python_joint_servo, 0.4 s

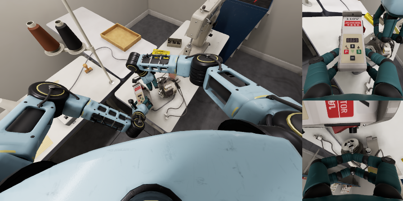R joints 68 9 -92 66 62 -102 58, 485 -114 144, -8 -46 -89, 100 0 -9, 0, tips 19 -6 108, 19 6 108, -19 11 108, -19 -11 108. L joints 70 12 -130 113 -5 -82 -117, 387 -20 123, 77 -26 -58, 5 -89 46, 49, tips 18 31 131, 19 -33 131, -19 -33 131, -19 31 131. Torso joints 797. Base. Head -12 65. Camera 116 -13 715, 42 -9 -90, -21 -98 0
right.servo_j([1.190, 0.158, -1.612, 1.147, 1.088, -1.778, 1.015])
right.gripper.move(0.000)
right.move_thumb(0.019, -0.006, 0.108)
right.move_index(0.019, 0.006, 0.108)
right.move_middle(-0.019, 0.011, 0.108)
right.move_ring(-0.019, -0.011, 0.108)
left.servo_j([1.214, 0.216, -2.271, 1.973, -0.080, -1.425, -2.041])
left.gripper.move(0.049)
left.move_thumb(0.018, 0.031, 0.131)
left.move_index(0.019, -0.033, 0.131)
left.move_middle(-0.019, -0.033, 0.131)
left.move_ring(-0.019, 0.031, 0.131)
torso.move(0.797)
base.move(0.000, 0.000, 0.000)
head.move(-0.208, 1.127)

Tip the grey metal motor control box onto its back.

right.servo_j([1.190, 0.159, -1.613, 1.150, 1.088, -1.778, 1.017])
right.move_thumb(0.019, 0.001, 0.102)
right.move_index(0.019, -0.007, 0.094)
right.move_middle(-0.019, -0.003, 0.096)
right.move_ring(-0.019, 0.003, 0.096)
left.servo_j([1.211, 0.215, -2.277, 1.976, -0.099, -1.440, -2.035])
left.gripper.move(0.034)
left.move_thumb(0.019, 0.009, 0.124)
left.move_index(0.019, 0.001, 0.119)
left.move_middle(-0.019, 0.002, 0.119)
left.move_ring(-0.019, -0.002, 0.119)
